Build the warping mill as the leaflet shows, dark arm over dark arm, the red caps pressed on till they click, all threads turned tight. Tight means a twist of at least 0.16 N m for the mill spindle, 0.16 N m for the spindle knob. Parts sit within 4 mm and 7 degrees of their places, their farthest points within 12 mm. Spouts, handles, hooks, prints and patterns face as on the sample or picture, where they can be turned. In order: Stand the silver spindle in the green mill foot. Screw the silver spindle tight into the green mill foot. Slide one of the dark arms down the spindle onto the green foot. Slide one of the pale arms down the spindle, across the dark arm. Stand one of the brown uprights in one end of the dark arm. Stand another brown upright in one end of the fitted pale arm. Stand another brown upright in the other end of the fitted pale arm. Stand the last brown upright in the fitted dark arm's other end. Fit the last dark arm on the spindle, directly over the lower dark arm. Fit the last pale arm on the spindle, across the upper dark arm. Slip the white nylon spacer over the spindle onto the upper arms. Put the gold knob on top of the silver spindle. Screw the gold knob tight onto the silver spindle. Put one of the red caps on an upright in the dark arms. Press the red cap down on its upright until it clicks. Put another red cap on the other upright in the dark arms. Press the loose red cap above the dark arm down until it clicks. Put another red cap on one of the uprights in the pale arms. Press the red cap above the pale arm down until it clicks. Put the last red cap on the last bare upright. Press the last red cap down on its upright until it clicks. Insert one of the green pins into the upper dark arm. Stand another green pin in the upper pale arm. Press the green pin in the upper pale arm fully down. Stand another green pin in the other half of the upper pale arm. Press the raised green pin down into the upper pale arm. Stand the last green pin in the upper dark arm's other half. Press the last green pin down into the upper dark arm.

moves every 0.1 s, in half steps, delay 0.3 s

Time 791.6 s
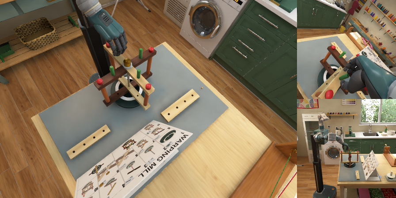C565 R479609358502600500587499450028t515525624i521568626m504569625r488569622l472571609e389530332

Rt500504500i500494500m500495500r500495500l500495500
hold
Rt500504500i500493500m500494500r500495500l500494500
Rt500504500i500493499m500494499r500495500l501494500
Ri500493500m500494500r500495500l501494500
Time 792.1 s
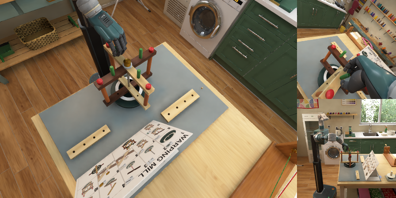C565 R479610358502600500587499450024t515527624i521565626m504566626r488566622l472569610e389531332

Rt500504500i500494500m500495500r500495500l500494500
Rt500504500i500495500m501500500r500495500l500494500
Rt500504500i499494499r500495500l500494500
Rt500504500m500501500r500494500l500494500
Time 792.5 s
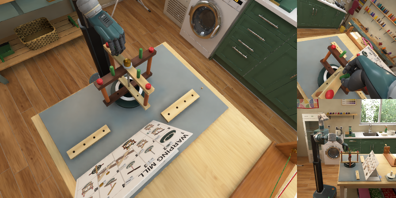C565 R479610358502600500587499450012t515531624i522557626m504560626r488560622l473561610e389531332

Rt500505500r500495500
Rt500501500i500499500r500496500
Rt500504498i500498499m500499499
Rm500498499
